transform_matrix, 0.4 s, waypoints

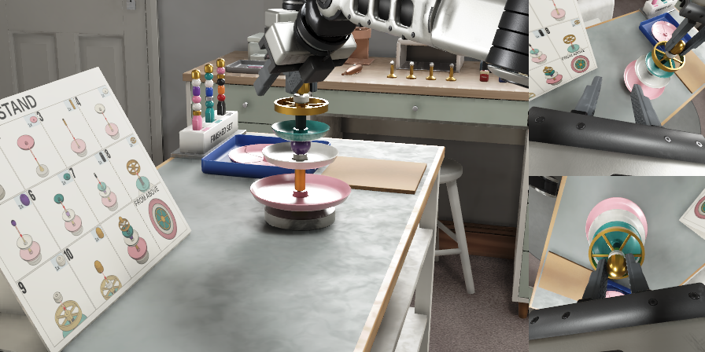R 557 -105 231, 0 0 -100, 79 61 0, 27. L 557 92 270, 50 -58 -64, -75 -66 0, 44. Base. Camera 352 1195 484, 19 -94 -30, -98 -20 0
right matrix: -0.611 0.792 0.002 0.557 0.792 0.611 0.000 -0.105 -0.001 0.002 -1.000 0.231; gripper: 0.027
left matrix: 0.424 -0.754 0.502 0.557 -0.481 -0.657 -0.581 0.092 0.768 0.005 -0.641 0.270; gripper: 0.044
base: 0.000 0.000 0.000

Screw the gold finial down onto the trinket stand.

right matrix: 0.236 0.972 0.002 0.557 0.972 -0.236 -0.001 -0.105 -0.001 0.002 -1.000 0.231; gripper: 0.021
left matrix: 0.428 -0.750 0.505 0.556 -0.483 -0.662 -0.573 0.091 0.764 0.001 -0.645 0.270
